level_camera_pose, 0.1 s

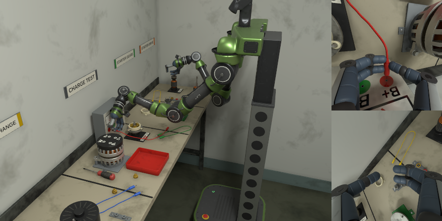R 10 706 2059, -65 70 31, 74 46 49, 25, tips 0 -22 130, 12 21 131, -12 21 131. L -311 872 1481, -9 96 -27, -41 -28 -87, 5, tips 0 12 127, 12 -9 130, -12 -11 130. Base. Camera 964, -1 44 90, 100 2 0
R503676765435570531574546549025t500500500i500500500m500500500 L422718620491596473459472413005t500500500i500500500m500500500 B500500500

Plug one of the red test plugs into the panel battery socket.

R503676765435570531574546549026 L421718621491596474459472413000t500491495i500508496m500508496
